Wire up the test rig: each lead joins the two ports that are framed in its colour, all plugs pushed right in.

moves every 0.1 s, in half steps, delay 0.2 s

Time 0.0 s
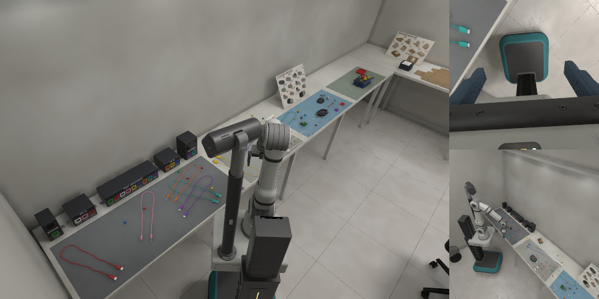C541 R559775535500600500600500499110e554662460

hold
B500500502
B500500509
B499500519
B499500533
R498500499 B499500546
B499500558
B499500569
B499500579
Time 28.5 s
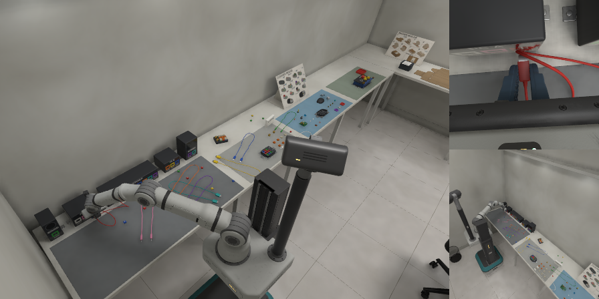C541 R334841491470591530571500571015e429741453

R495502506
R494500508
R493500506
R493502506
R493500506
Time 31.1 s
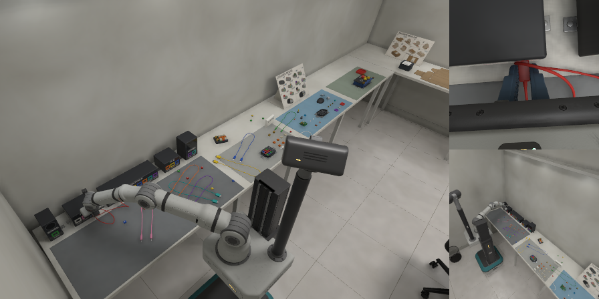C541 R331841494471591530571500571015e428746455

hold
R500496500
R504476495
R510450492500498500500
R522424486500486500500
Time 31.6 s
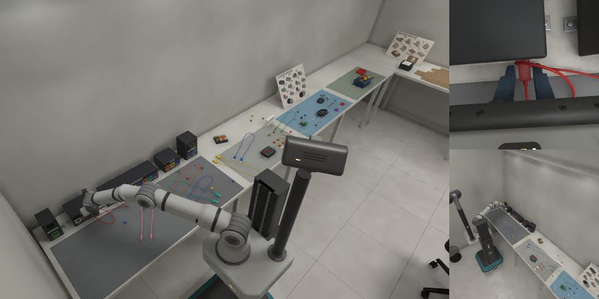C541 R331841494471591529570500571024e428746455

R535412485500474500503
R549404485500460500503
R559406483500450500500
R563406483500442500500
R566408482499438497500
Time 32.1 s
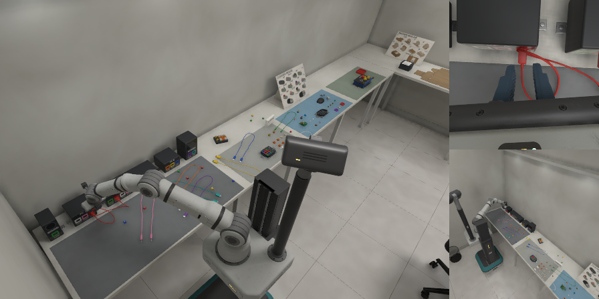C541 R339820490464591523553500585027e438716454

R567410483499436497500
R570418482498434499500
R572436483500432500500
R573458481498432499503
R574480479498432499500
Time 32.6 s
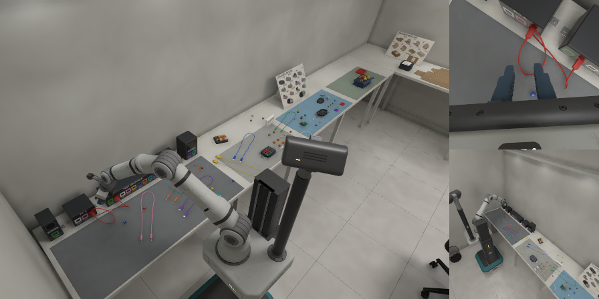C541 R357797486458591500500500600027e456694456

R575498482498432499500
R575514480501432498500
R575526480501432498500
R577540481500434500500
R578552483498434499500
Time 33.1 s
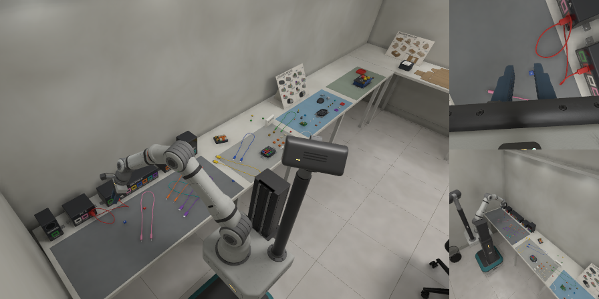C541 R376795480465591477443499582027e464688459

R580564484498432499500
R578570483501432498500
R580578484501432498500
R579584486500434500500
R577588487498438499500
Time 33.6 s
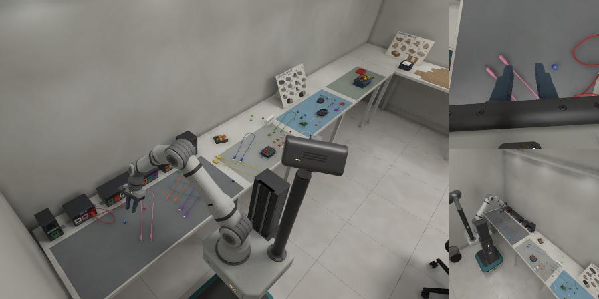C541 R397810476485591461407500536030e462693465

R569584488500442500500
R555568490500454500500
R538550493500468500500
R521526498500482500500
hold
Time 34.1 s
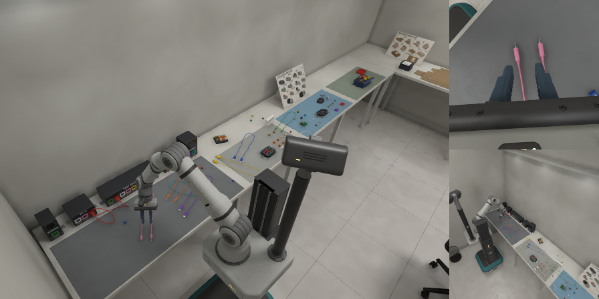C541 R414830473505590457401500488030e456702470

hold
hold
hold
R500516491503500499497
R502534481503502499493
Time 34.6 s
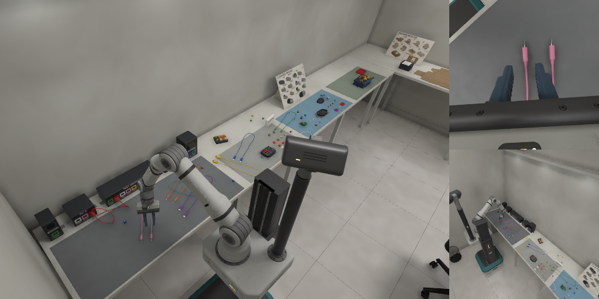C541 R415832473507590458402500482030e455703470

R503554470
R503562470
R502558477
R502548486
R501530494
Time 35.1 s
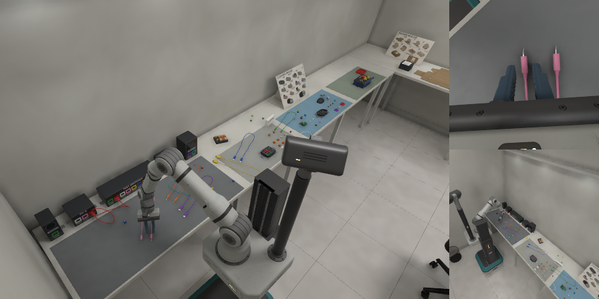C541 R416844467508591459401500483023e451708470

R501516498
R500506500
hold
R500504500500502500477
hold
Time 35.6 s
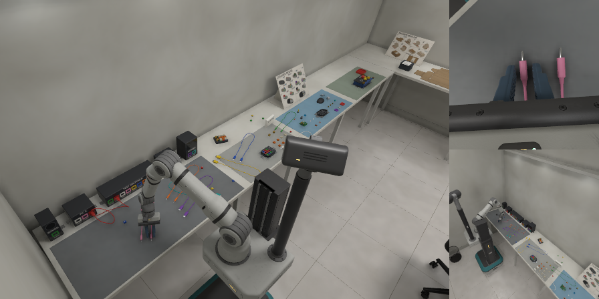C541 R416849466507591459401500483022e448713471

R500504500500500500500
hold
hold
hold
hold
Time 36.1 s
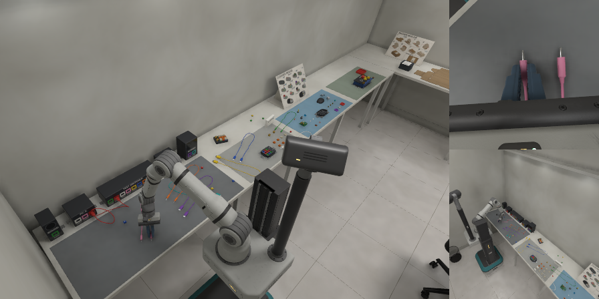C541 R416849466507591459401500483009e448713471

hold
R499480502500504500500
R499456506500508500500
R498428519500520500500
R495414531500530500500
R478410538500538500500
R462414535500540500500
R437422531500538500500
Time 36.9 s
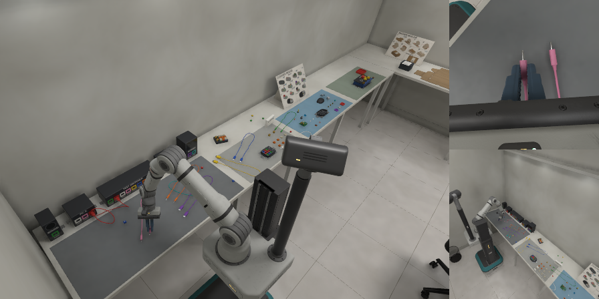C541 R415834471500591458400500500009e457701470

R419430522500534500500
R405438515500530500500
R400444511499526502500
R397448508499524502500
R397452508500522500500
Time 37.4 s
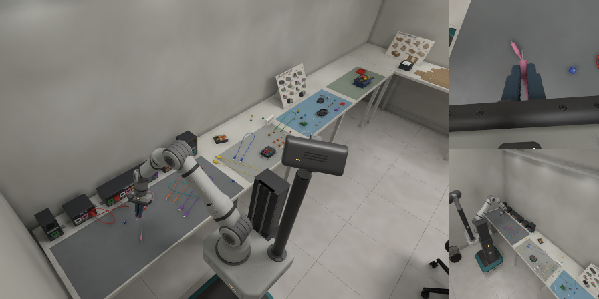C541 R396815477488591460405500531009e459697466

R396456505500522500500
R393458503499526502500
R393464503501532503500
R390468504502538501500
R392480505500548500500
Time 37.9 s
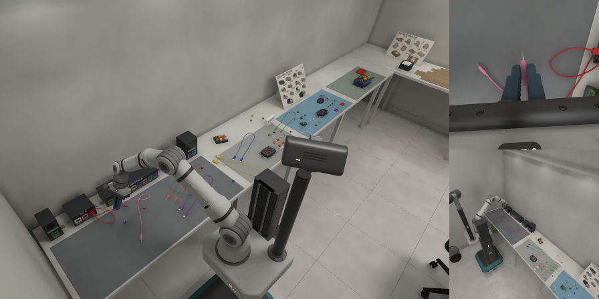C541 R369803479479591464414500551009e451703464

R396492505499558502500
R412506505501564503500
R429514505501564503500
R447526504499564502500
R458534505500566500500
